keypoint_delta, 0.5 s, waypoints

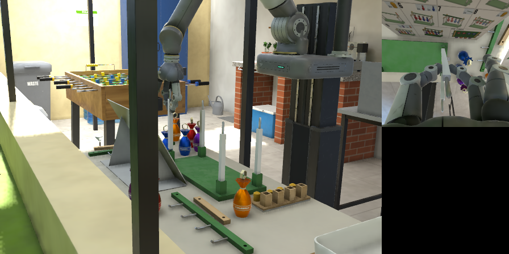R -78 300 1626, -3 100 4, -49 -5 87, 10, tips 0 -18 175, 30 95 177, 0 15 178, -30 95 176. Base. Camera 551, 0 23 97, 100 -1 0

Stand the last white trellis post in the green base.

R500520501496500509505501491t500512495i500500500m500480492r500500500
